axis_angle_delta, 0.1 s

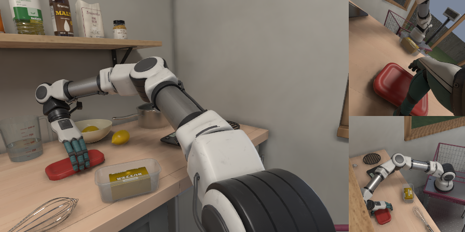R 711 -488 940, -2 2 -100, -71 71 3, 96, tips 15 -21 118, 21 115 119, 4 115 121, -12 116 116. Camera 364 114 1239, 4 -97 -26, -100 -4 -3

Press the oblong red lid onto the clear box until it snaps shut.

position: 0.0 0.0 -0.7; rotation: -0.26 -0.23 -0.94 0.1; thumb: 0.0 -0.1 0.1; index: 0.0 0.0 0.0; middle: 0.0 0.0 0.0; ring: 0.0 0.0 0.0
